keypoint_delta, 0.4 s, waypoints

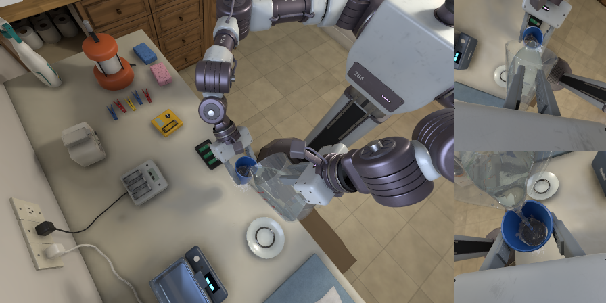R 108 631 211, 47 67 -58, -77 0 -63, 63. L 170 471 160, -30 92 27, 65 -1 76, 22. Camera 760, 7 91 41, 100 -7 0

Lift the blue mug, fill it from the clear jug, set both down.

R499499499490501493513500509 L496496504491502479519502511
